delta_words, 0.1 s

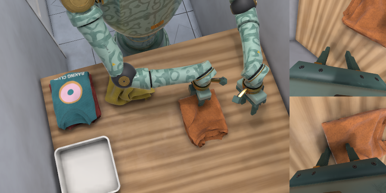R 212 1278 324, 5 98 -21, 27 -21 -94, 50. L 390 1187 266, 15 92 -37, -47 40 79, 50. Base. Camera 1302, -1 97 25, 100 1 0

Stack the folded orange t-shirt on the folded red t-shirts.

R down 2 B500500500
